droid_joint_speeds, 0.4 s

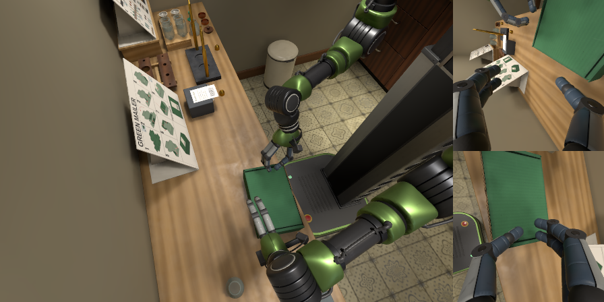R joints -25 -6 97 27 -94 18, 423 23 917, 43 42 -80, 90 -11 43, 18, tips 0 -17 144, 12 18 145, -12 18 145. L joints 14 14 78 18 -99 -97, 534 180 980, 2 -86 -51, -11 50 -86, 90, tips 0 54 145, 12 -53 147, -12 -53 147. Torso joints 795. Base. Camera 629 297 1619, -9 -47 -88, -97 25 -4

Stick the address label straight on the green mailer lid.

[0.66, -0.27, 0.15, -0.31, 0.34, -0.71, 0.84, 0.000, 0.001, 0.001, 0.000, -0.002, 0.000, 0.000, -0.003, 0.000, 0.18, -0.08, -0.10, 0.06, 0.02, 0.09, 0.29, 0.000, 0.000, 0.000, 0.000, 0.000, 0.000, 0.000, 0.000, 0.000, 0.000, 0.000, 0.000, 0.000]
